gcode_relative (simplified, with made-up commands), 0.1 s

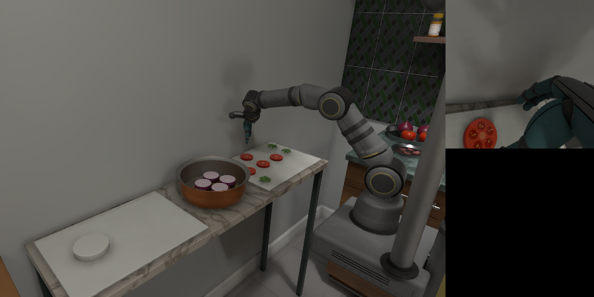R 621 -32 108, 0 0 -100, 61 -79 1, 67, tips 13 -1 104, 18 79 105, 4 79 106. Base. Camera -151 936 586, 63 -67 -40, -72 -69 2

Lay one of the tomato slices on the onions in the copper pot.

G91 G1 X0.6 Y-0.3 Z0.7 A0.0 B0.0 C0.0 S67.0
